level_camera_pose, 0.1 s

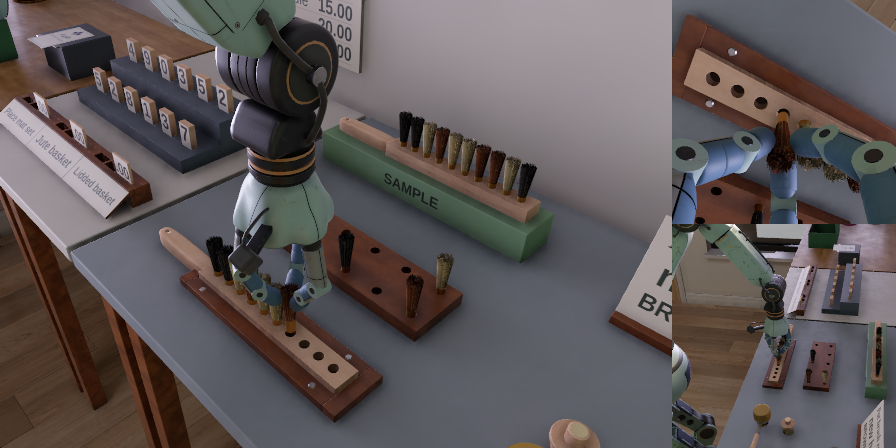R -46 424 448, 0 100 0, -69 0 72, 13, tips 0 -15 146, 12 7 146, -13 7 146. Base. Camera 507, 1 60 80, 100 -1 0
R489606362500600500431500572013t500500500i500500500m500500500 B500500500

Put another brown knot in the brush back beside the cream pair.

R488607362500600500431500572000t500505498i494496497m506497497
